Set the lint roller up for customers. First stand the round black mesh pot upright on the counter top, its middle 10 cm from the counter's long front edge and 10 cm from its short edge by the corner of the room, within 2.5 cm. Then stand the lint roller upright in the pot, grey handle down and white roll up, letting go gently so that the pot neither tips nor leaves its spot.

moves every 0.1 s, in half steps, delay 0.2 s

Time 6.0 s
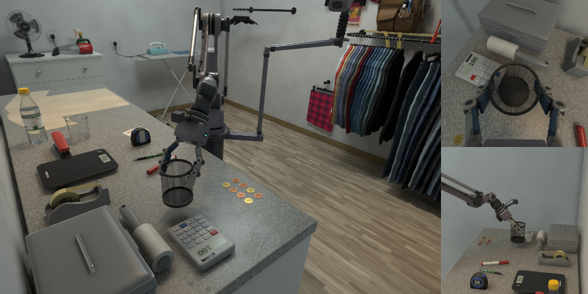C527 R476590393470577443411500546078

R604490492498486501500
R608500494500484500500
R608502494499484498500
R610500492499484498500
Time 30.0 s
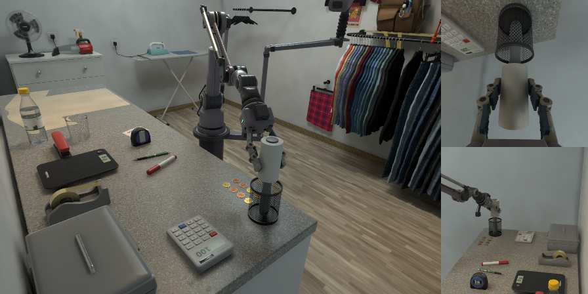C527 R532581391521562424596500527051

R500500500500500500540
R500500500500500500540
R500500500500500500540
R500500500500500500529
hold
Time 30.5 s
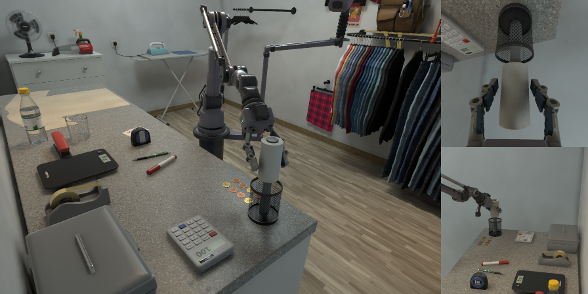C527 R532581391521562424596500527077

hold
R498498504
R496494514
R494488524
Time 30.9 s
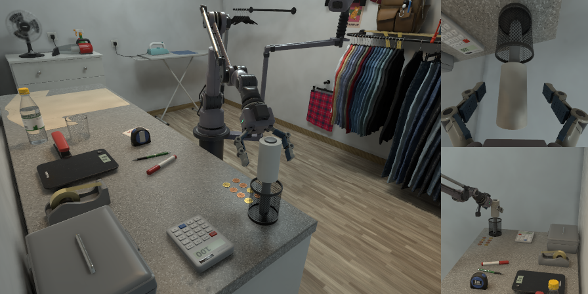C527 R532581391521562424596500527106

R491482532
R488476542
R483470551
R483468557
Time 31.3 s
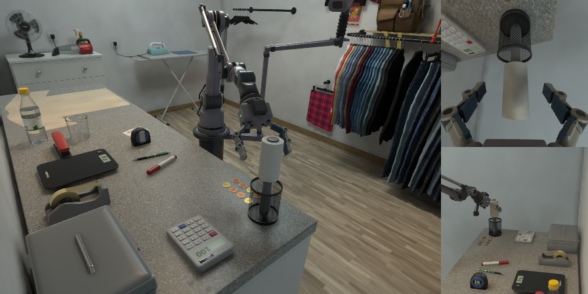C527 R530578396521562424596500527106

R485468556
R487472549
R488478542
R492484528
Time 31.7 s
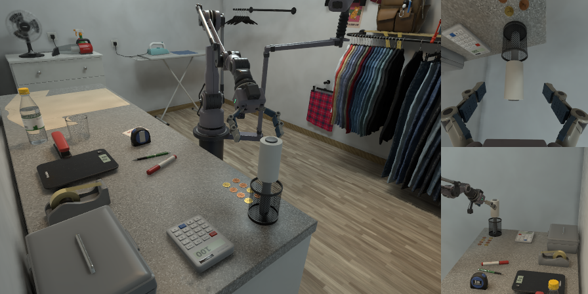C527 R527571408521562424596500527106

hold
hold
R500500500
hold
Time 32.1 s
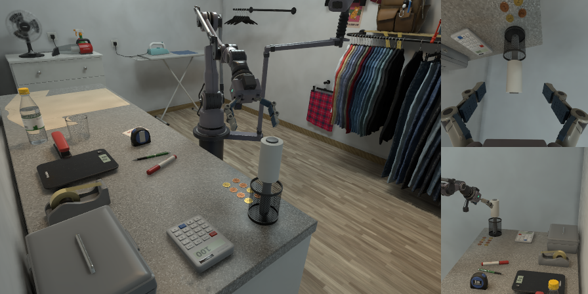C527 R525567414521562424596500527106

hold
hold
hold
hold
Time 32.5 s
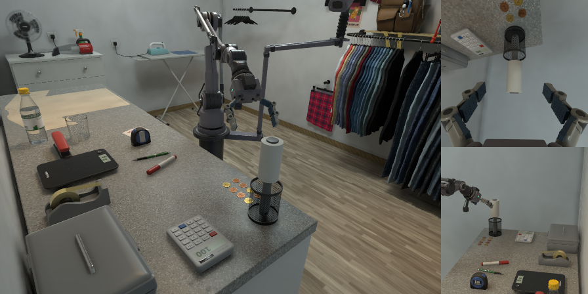C527 R525567414521562424596500527106

hold
hold
hold
hold
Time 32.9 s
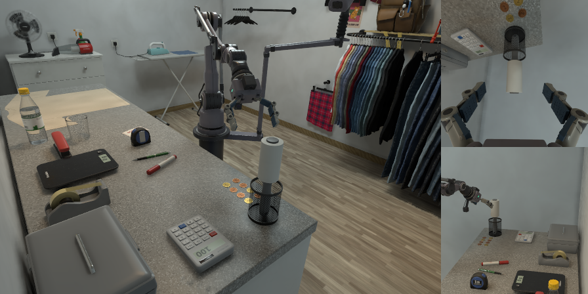C527 R525567414521562424596500527106

hold
hold
hold
hold
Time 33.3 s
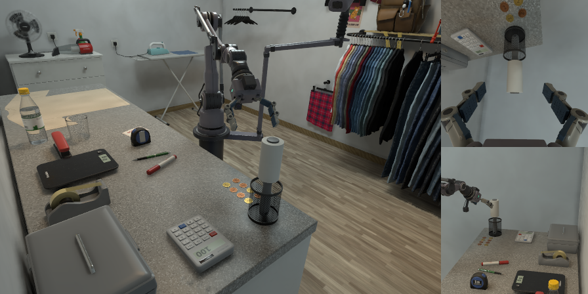C527 R525567414521562424596500527106

hold
hold
hold
hold
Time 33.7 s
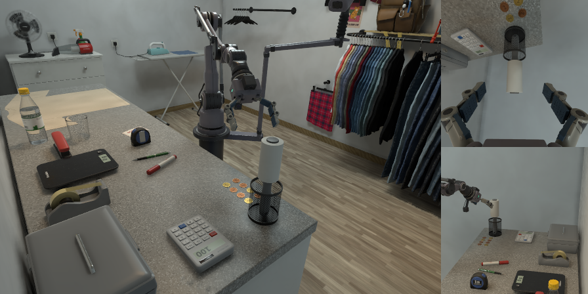C527 R525567414521562424596500527106

hold
hold
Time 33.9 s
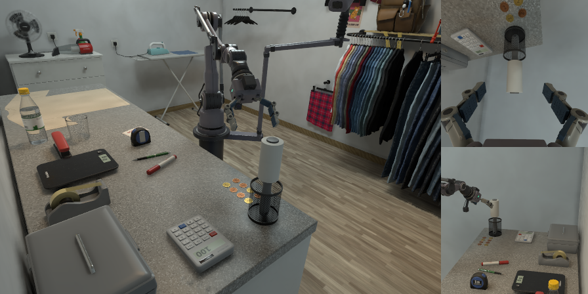C527 R525567414521562424596500527106

hold
hold
hold
hold
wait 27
done
